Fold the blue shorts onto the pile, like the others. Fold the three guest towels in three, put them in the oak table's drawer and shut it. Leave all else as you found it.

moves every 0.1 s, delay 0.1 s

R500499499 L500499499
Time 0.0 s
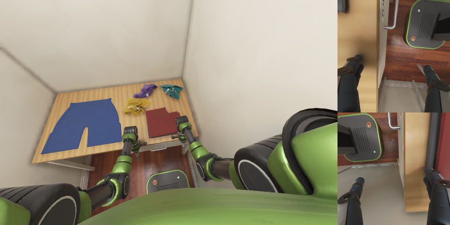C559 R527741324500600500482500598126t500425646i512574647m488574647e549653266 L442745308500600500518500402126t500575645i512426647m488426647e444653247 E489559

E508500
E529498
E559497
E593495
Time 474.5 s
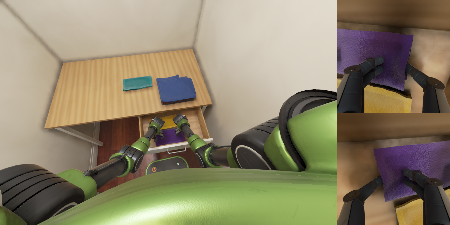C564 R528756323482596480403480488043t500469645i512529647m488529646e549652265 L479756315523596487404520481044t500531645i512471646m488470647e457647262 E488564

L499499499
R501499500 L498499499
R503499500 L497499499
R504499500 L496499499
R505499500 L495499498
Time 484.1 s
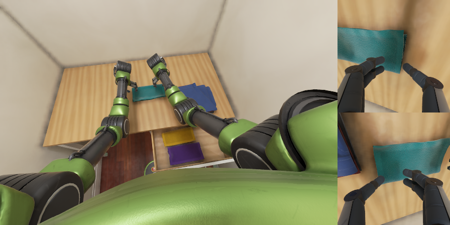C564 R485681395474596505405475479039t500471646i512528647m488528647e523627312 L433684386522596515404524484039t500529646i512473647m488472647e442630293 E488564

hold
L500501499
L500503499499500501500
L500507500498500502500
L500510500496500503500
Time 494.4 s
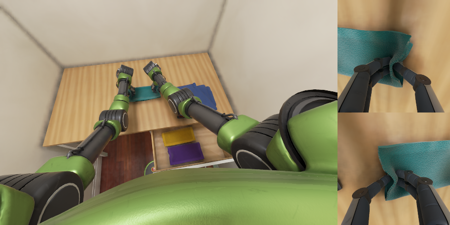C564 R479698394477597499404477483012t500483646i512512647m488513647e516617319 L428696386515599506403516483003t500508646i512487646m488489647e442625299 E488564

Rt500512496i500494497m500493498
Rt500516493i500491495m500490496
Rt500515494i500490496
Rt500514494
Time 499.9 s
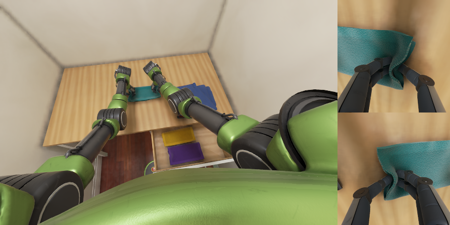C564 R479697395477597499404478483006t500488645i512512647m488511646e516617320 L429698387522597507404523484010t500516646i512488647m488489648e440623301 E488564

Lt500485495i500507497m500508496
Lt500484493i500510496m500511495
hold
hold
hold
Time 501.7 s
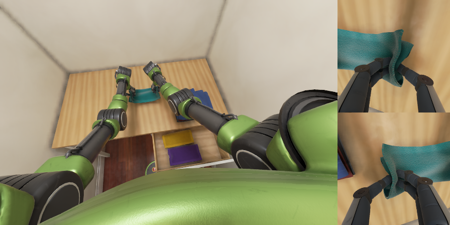C564 R479698394478597499404478483006t500488644i512513647m488510646e516617319 L429699386522597506404523484006t500511645i512488646m488488647e440624300 E488564

hold
hold
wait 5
B498499500
B489497500
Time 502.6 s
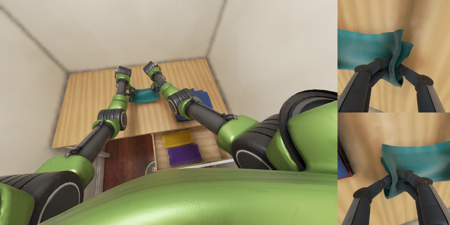C564 R479698394478597499404478483006t500488644i512513647m488510646e516617319 L429699386522597506404523484006t500511645i512488646m488488647e440624300 E488564

B474494500
B460491500
B449489500
B443487501
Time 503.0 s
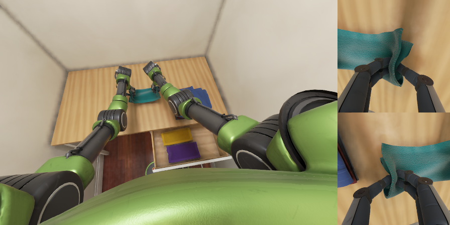C564 R479698392478597498404478483006t500488644i512513647m488510646e519618312 L430699384522597506404523484006t500511645i512488646m488488647e443625293 E488564

B441487501
B445488501
B454490500
B467492500
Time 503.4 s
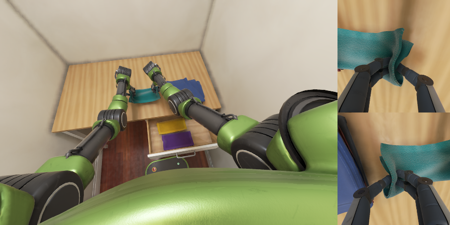C564 R478697395477597499404478483006t500488644i512513647m488510646e516617320 L429698387522597507404523484006t500511645i512488646m488488647e440624301 E488564

B481495500
hold
hold
hold
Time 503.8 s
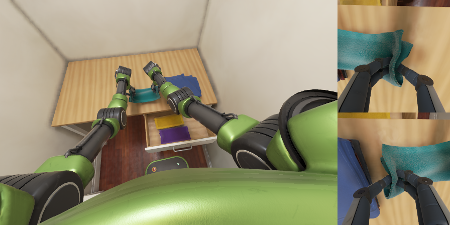C564 R478697395477597499404477483006t500488644i512513647m488510646e515616321 L429699387522597506404522484006t500511645i512488646m488488647e439623302 E488564

hold
hold
hold
hold
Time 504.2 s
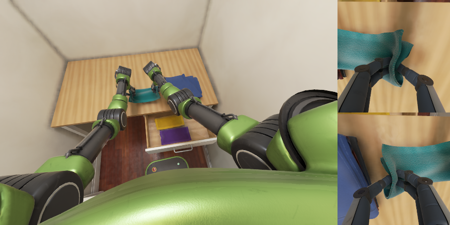C564 R479698394478597499404478483006t500488644i512513647m488510646e517617318 L429699386522597506404523484006t500511645i512488646m488488647e441624299 E488564

hold
hold
hold
hold
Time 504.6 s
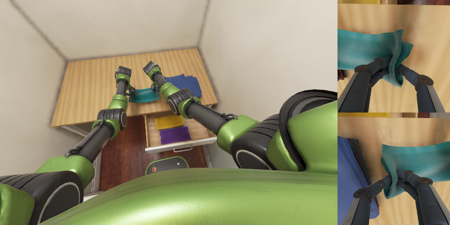C564 R479698394478597499404478483006t500488644i512513647m488510646e516617319 L429699386522597506404523484006t500511645i512488646m488488647e440624300 E488564

hold
hold
R502498495 L501498495
R503499492 L502499492
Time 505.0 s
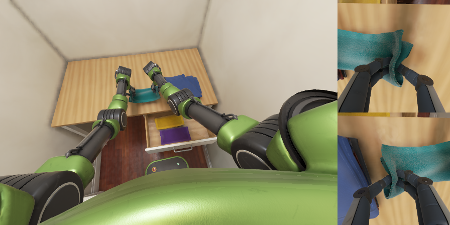C564 R479697394478597499404478483006t500488644i512513647m488510646e516617319 L429699386522597506404523484006t500511645i512488646m488488647e440624300 E488564

R504499484 L504499484501500500500
R506499476501500501500 L506499476
R509499466 L508499467
R512499458502500502500 L511499459502500499500
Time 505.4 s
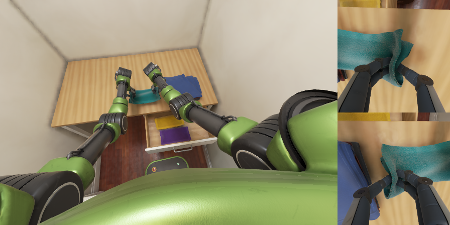C564 R480698390477597499404478483006t500488644i512513647m488510646e519623314 L430699382522597507404523484006t500511645i512488646m488488647e441628294 E488564

R513500455 L513499455
R514501454502500501500 L514499454502501499500
R514501455501500501500 L514500456502501499500
R515502456501501501500 L514500457
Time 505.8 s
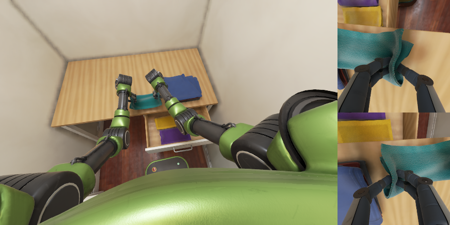C564 R483698376476597501404476482006t500489644i512513647m488510646e527638297 L434699368523597509404524485006t500511645i512488646m488488647e443641277 E488564

R515502458501501502500 L515500458502500499500
R515502459502500502500 L515500460
R515502461 L516500461502500499500
R516502462501500501500 L516500462
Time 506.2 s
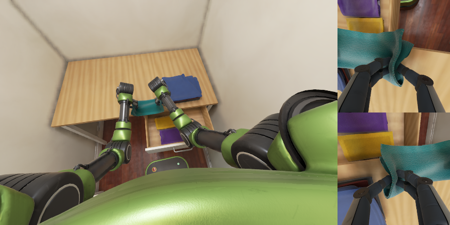C564 R488698363474597503405475482006t500489644i512513647m488510646e534646284 L438699355523597511404525486006t500511645i512488646m488488647e445647263 E488564

R518503464 L518501464
R521504465499500501500 L520502466499500499500
R525505468498500501500 L525504468
R529506470 L529505470498500499500
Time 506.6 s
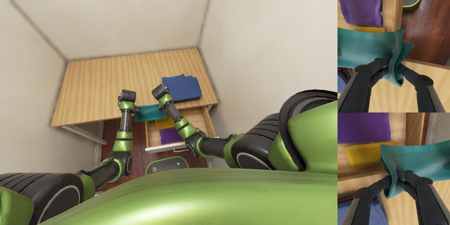C564 R493700352473596503405474482006t500489644i512513647m488510646e541650274 L444699345524596512404526486005t500511645i512488646m488488647e446650253 E488564

R534507472497500500500 L534507471497500499500
R538508473497500500500 L537508473
R540509475497500500500 L540509475497500498500
R541511477497500500500 L541511477
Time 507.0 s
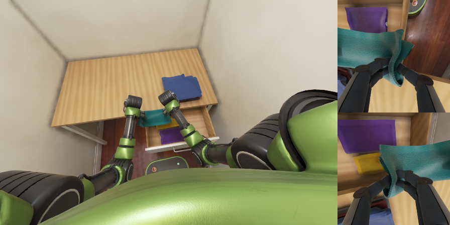C564 R502702345473596501405473483006t500489644i512513647m488510646e546651268 L453701337525596510405526486005t500511645i512488646m488488647e447651248 E488564

R541512478497500500500 L541512478497500498500
R540513479497500500500 L539513479
R539514480496500499500 L538515480496500499500
R538516481495500499500 L537516481495500499500
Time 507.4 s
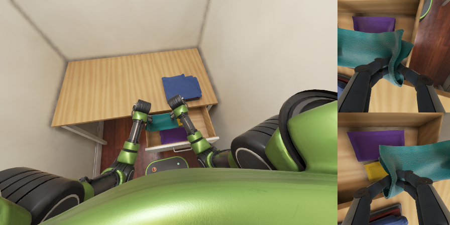C564 R515705338472596498405472484006t500489644i512513647m488510646e552652259 L465705330526596507405527485005t500511645i512488646m488488647e448652244 E488564

R538519482494500499500 L538519482493500498500
R538522483493500499500 L538522483492500498500
R537526484493500498500 L537525485492500498500
R534528486492500498500 L534528486492500498500
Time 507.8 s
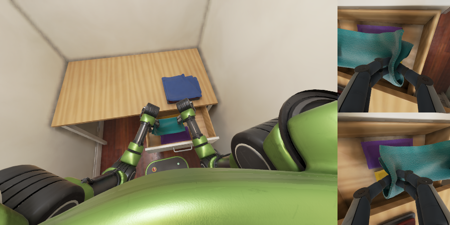C564 R528712331473596491405472486006t500489644i512513647m488510646e554652252 L479712324528596500405527483005t500511645i512488646m488488647e450651246 E488564

R528530489493500498500 L528530489493500499500
R521532492493500498500 L521532492493500499500
R515535495495500497500 L515536495494501500500
R510539497496500497500 L510539497
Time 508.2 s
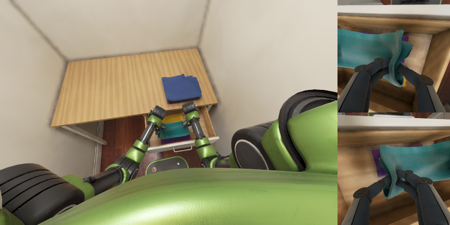C564 R537722328475595483405473488006t500489644i512513647m488510646e553652252 L488722320529596492406527481005t500511645i512488646m488488647e453650251 E488564

R507542498498500497500 L507542498497501501500
R505543498498500497500 L505543498497500502500
R503539498499500497500 L503538498498500502500
R501532498 L502532498
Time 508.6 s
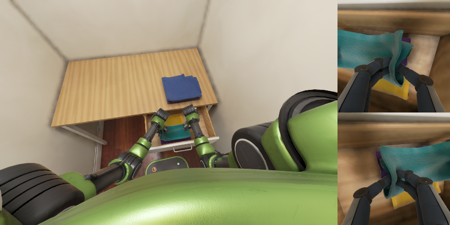C564 R540735327478595480404475489005t500489644i512513647m488510646e553652257 L490735320527595488405524480005t500511645i512488646m488488647e457648257 E488564

R500523498500500498500 L500523498500500501500
R500515498 L500515498
R500508499 L499508499
hold
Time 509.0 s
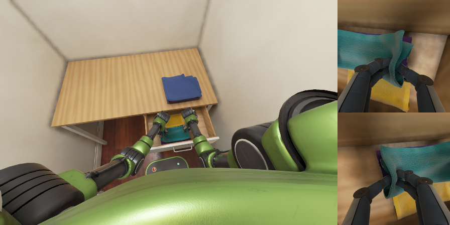C564 R540743327480596479403477489005t500489644i512513647m488510646e552652259 L490743319526596487405523480005t500511645i512488646m488488647e458647260 E488564

hold
hold
L500499499
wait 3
R499499499
hold
hold
R499501499 L500501499
